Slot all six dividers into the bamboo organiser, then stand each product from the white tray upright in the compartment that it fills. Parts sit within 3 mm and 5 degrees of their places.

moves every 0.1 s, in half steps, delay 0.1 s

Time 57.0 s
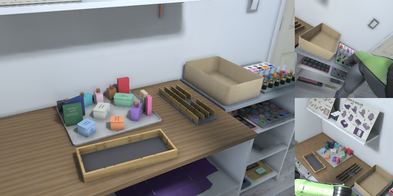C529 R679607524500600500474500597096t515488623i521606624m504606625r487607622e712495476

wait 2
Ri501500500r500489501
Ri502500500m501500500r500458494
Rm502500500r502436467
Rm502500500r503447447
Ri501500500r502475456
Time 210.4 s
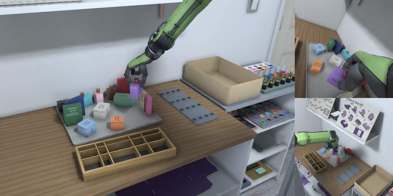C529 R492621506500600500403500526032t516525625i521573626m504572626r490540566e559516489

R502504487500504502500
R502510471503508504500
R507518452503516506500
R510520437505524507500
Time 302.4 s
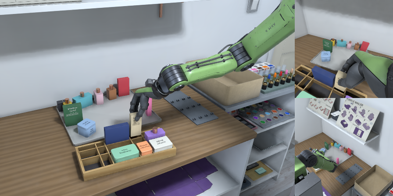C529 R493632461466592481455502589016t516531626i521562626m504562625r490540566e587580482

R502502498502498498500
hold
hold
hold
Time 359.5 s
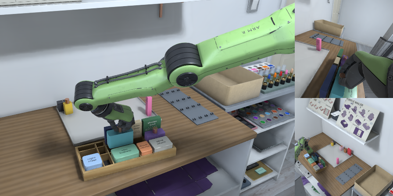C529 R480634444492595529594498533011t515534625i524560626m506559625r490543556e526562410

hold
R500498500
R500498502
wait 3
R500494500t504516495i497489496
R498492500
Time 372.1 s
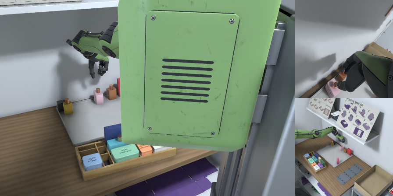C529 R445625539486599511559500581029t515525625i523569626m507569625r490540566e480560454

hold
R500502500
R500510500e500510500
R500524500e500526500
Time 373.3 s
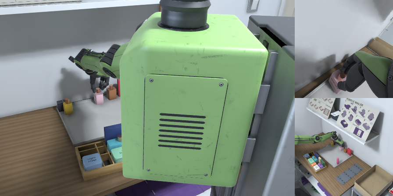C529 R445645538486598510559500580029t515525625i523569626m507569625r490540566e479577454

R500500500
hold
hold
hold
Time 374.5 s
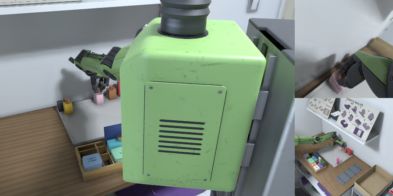C529 R445645539486598510559500580013t515532625i524561627m507561626r490540566e479579454

Rt501511497i499491498m499497498r500500498
Rt502516496i499491498m499496498r500500497
hold
Rm500496498r500500497
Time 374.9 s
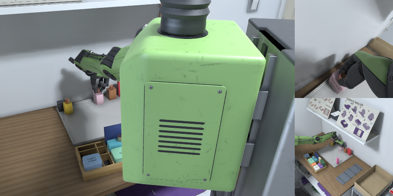C529 R445645538486598510559500580011t514534625i525560626m506559625r490540564e479579454

Ri498491497r500500497
Rm500495498
Rt502514495r500500497
R500498500t502515495
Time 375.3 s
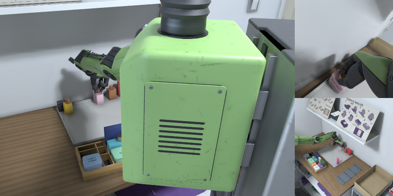C529 R445645538486598510559500580011t514534625i525560626m506559625r490540561e479579454

R500488500i497490497r500501497e500488500
R500470500t503515495r500501497e500472500
R500452500i497490496e500458500
R502446498t503516495i498489496m500494497r500501498e500454502
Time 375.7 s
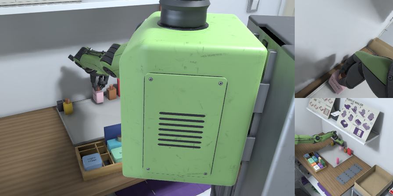C529 R445641539486599510560500580011t514534625i524560627m506559625r490541557e479577455

R502450498t503517494i498488496e500454500
R500462498r500502499e500458498
R500478498e500474498
hold
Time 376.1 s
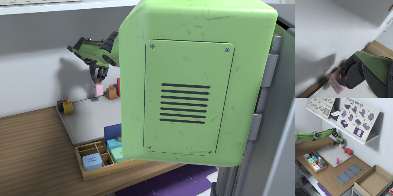C529 R445632538486598510560500580010t514534624i525560626m506560625r490543556e479567455

hold
hold
hold
hold
R497496494502498498500
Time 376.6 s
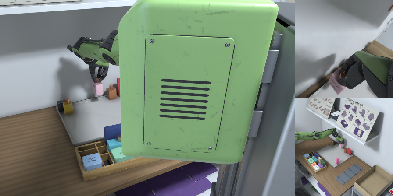C529 R445632538486599510560500580010t514534624i525560626m506560625r490544555e479566454

R493496487503496495500t504517495
R489498474504494491500
R489496463506490489500
R490496457510486488500
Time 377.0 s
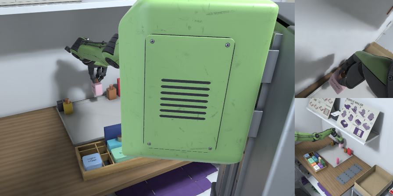C529 R443631536489599512557496582010t514534625i525560626m506560625r490544555e482570454

R493494456512482489500
R495494454513478491500
R497494454515474493500
R496494450515470495500
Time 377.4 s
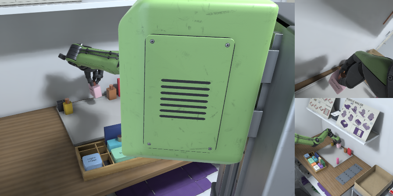C529 R442631527495598520546485587010t514534625i525560626m506560625r490544555e494578453

R497494444514466497500
R496494436514460499500
R496494427512456500500t504517494i497487495
R496496417508456498500
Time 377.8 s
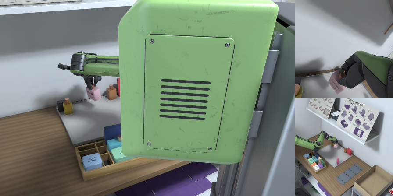C529 R442629516492595529523473594010t514534625i525560626m506560625r490544555e511580454

R496496407504454499500
R498498396500452500500
R502496387496450499500
R507496380493452497500
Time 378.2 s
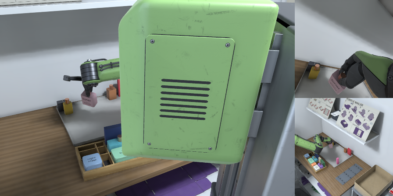C529 R442628497482594528490470595010t514534625i525559626m506559625r490544555e526572458

R511494378491454496500
R515490377489456494500
R517488378487458494500
R519488380484460493500
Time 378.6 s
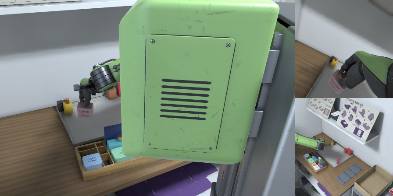C529 R445626471478596516458476587010t514534625i525559626m506559625r490544555e531557464

R524488381482464491500e454418527
R527490387480470492500e449430522
R527494399480474492500
R522496426484480493500
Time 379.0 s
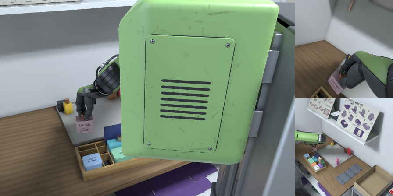C529 R450624446482598499436489576010t514534625i525559626m506559625r490544555e524542469

R515496452489488496500
R508498476493494497500t505517494
R502500491
hold
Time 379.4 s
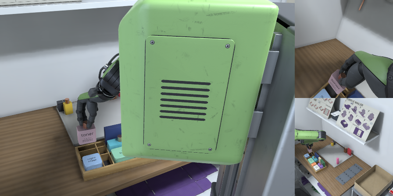C529 R454623434486598489428497570010t515534625i525559626m506559625r490544555e520538470

hold
hold
hold
R500500500
hold
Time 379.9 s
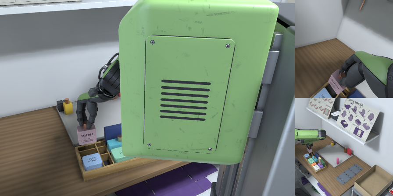C529 R454623434486598489428498569010t515534625i525559626m506559625r490544555e519537470

hold
hold
R500504500e506510499
R500516500e504522499
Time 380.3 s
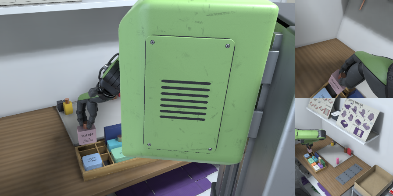C529 R454623434486598489428498569010t515534625i525559626m506559625r490544555e519537470

R500534500e506538499
R500546500e512554498
R500548498e514556497
R500542498e492538502
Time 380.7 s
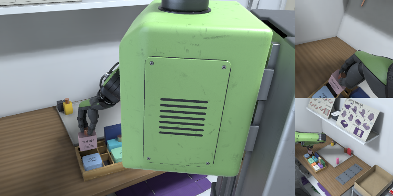C529 R454631434486598489428498569010t515534625i525559626m506559625r490544555e522545470

R500528498e480518504
R498512498e488506502
Re498502500
hold
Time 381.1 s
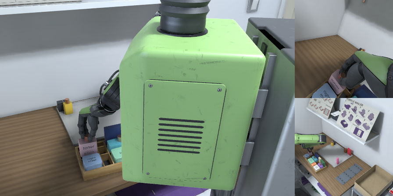C529 R454636434486598489428498569010t515534625i525559626m506559625r490544555e520550470

hold
hold
R498502500502496500500
R498504500502492498500
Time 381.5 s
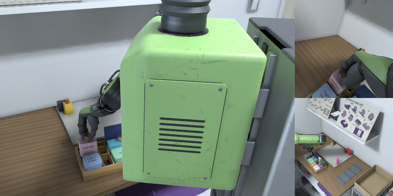C529 R454636434486598489428498569010t515534625i525559626m506559625r490544555e520550470

hold
hold
hold
R500500500
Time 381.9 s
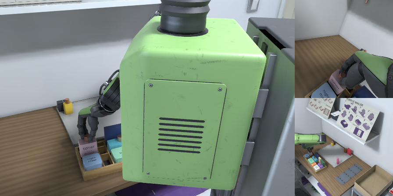C529 R454637434488599489426498567010t515534625i525559626m506559625r490544555e519550470

hold
hold
R500504498e502508500
R500512498e500514500
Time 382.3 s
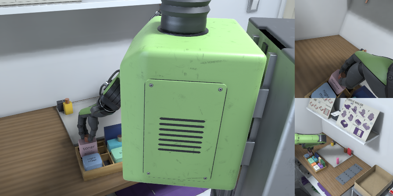C529 R454637434488599489425498567010t515534625i525559626m506559625r490544555e520550470

R500514500e500516500
R500506500e498510500
Re498502500
hold
